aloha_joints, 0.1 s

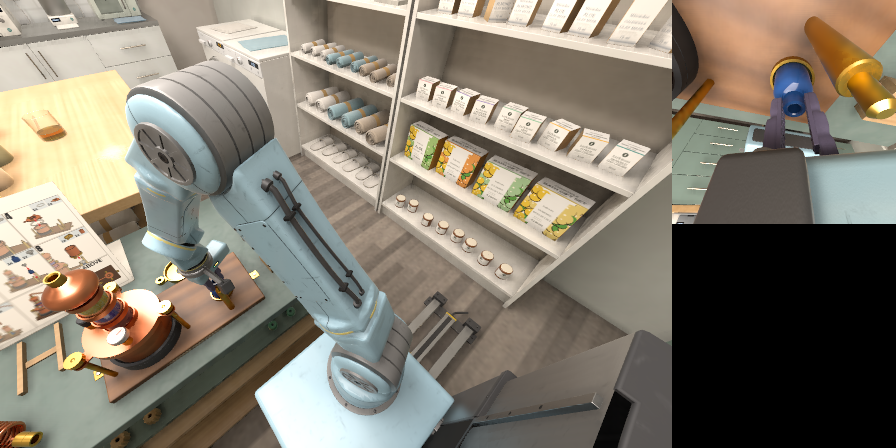R joints -22 25 4 123 -13 37 -11, 429 173 72, 0 0 -100, 50 -87 0, 21. Torso joints 418. Base. Camera 0 134 643, 51 -43 -75, -65 -76 0
[-0.388, 0.440, 0.064, 2.154, -0.220, 0.643, -0.195, 0.29, 0.418, 0.000, 0.000, 0.000]

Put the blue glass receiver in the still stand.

[-0.388, 0.441, 0.064, 2.155, -0.220, 0.640, -0.194, 0.46, 0.418, 0.000, 0.000, 0.000]
